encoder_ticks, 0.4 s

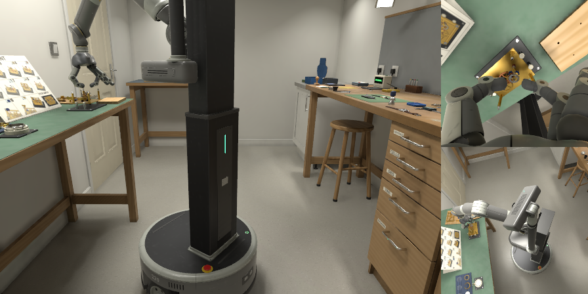R joints -28 42 -22 92 3 58 81, 645 125 986, 0 -1 -100, -14 -99 1, 27, tips 0 -26 158, 30 125 157, 0 24 160, -30 125 157. Torso joints 841. Base. Camera -832 959 1130, 56 -77 -30, -81 -59 0
1728,2527,1796,3095,2088,2705,2972,27,0,-26,158,30,125,157,0,24,160,-30,125,157,841,0,0,2048

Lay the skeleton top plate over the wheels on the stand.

1729,2528,1796,3094,2088,2706,2970,27,0,-27,158,30,125,157,0,23,160,-30,125,156,841,0,0,2017
